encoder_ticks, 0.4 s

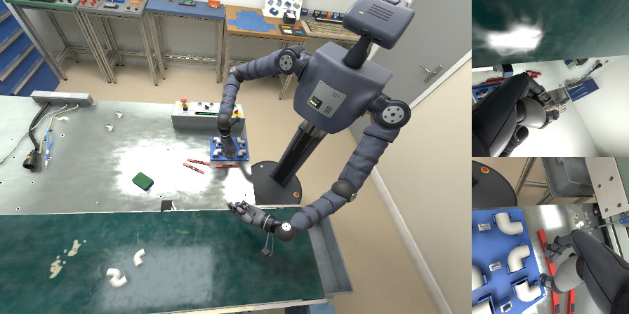R joints 7 54 -34 107 64 -64 -59, 380 -275 80, 8 -26 -96, 8 96 -25, 32, tips 15 23 124, 24 70 125, 6 70 125, -10 40 66, -21 39 59. L joints 40 13 -31 57 101 -62 102, 648 -6 266, 22 -91 35, -1 36 93, 0, tips 15 -36 125, 16 -58 126, 7 -44 74, -10 -40 66, -21 -40 59. Torso joints 824. Base. Camera 899 121 1011, -48 -30 -83, -67 73 13
2125,2659,1664,3269,2773,1322,1378,32,15,23,124,24,70,125,6,70,125,-10,40,66,-21,39,59,2504,2196,1692,2697,3194,1337,3207,0,15,-36,125,16,-58,126,7,-44,74,-10,-40,66,-21,-40,59,824,0,0,2048

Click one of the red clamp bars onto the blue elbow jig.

2021,2577,1759,3250,2688,1464,1646,32,15,22,124,24,69,125,6,70,125,-10,40,65,-21,39,60,2504,2196,1692,2696,3194,1337,3207,0,15,-36,125,16,-58,126,7,-44,74,-10,-40,66,-21,-40,59,824,0,0,2048
